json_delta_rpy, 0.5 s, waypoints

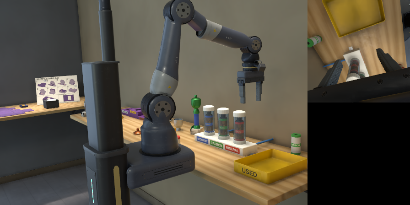R 456 -103 272, 0 0 -100, -100 3 0, 80. Base. Camera -588 -1045 503, 51 84 -16, 85 -52 -5

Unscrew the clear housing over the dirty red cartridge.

{"arm": {"position": {"x": 63.4, "y": 112.1, "z": -30.3}, "rotation": {"roll": 0.4, "pitch": 0.1, "yaw": -56.6}}, "base": {"forward": 0.1, "left": 0.0, "turn_left": 0.0}}
